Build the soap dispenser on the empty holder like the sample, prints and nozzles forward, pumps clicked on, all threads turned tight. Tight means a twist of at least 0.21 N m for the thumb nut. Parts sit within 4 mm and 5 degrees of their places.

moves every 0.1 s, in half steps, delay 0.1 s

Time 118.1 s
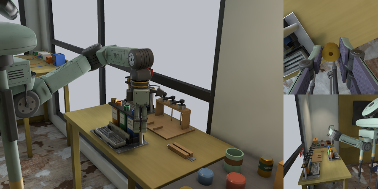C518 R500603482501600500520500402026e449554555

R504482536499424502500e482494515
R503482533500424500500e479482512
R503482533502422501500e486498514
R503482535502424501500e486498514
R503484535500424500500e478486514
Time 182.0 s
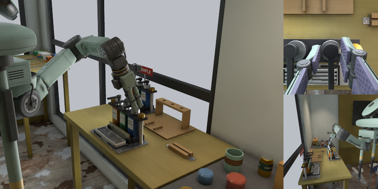C518 R494592512532592524559500419031e425549572

R494434498500500500529
R479422499
R465422498
R456432497
R456446497e482482498
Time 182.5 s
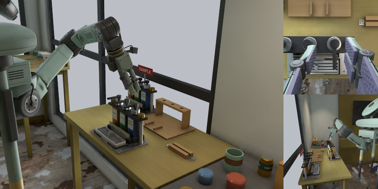C518 R489574512533592524559500419049e422543570

R463462497500498500500
R473478497
R487490500
R496496501
hold
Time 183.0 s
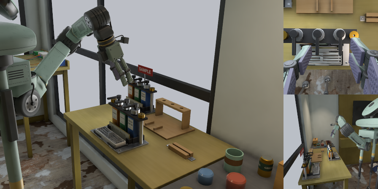C518 R482567511533591524560500420060e418540570

hold
hold
hold
hold
hold
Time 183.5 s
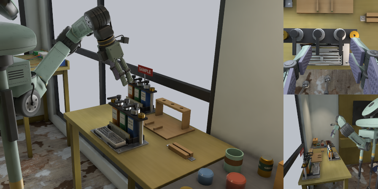C518 R482567511532592524560500420060e418540569

hold
hold
hold
hold
hold
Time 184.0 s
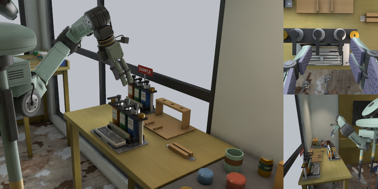C518 R482567511532592524560500420060e418540569

done
